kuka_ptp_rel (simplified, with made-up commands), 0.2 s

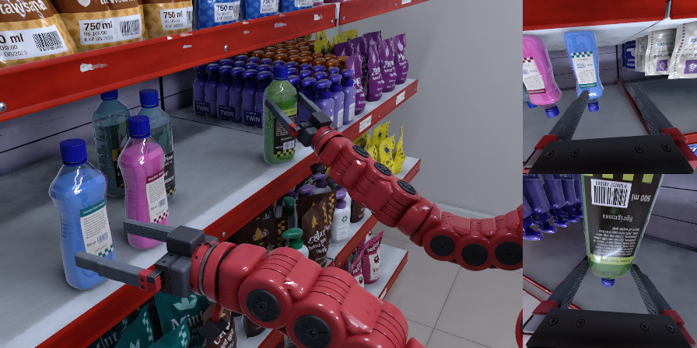R joints -9 10 -2 22 -89 -10 72, 777 -197 154, 85 -36 38, 39 92 0, 80. L joints 27 8 21 29 51 -14 2, 695 423 123, 99 11 -1, -11 99 0, 80. Torso joints 591. Camera 237 811 467, 47 -79 -40, -86 -52 0

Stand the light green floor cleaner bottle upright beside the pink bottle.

R: PTP_REL {A1 3.25, A2 0.76, A3 -5.80, A4 1.62, A5 15.99, A6 -0.99, A7 -27.12}
L: GRIP(80.0)
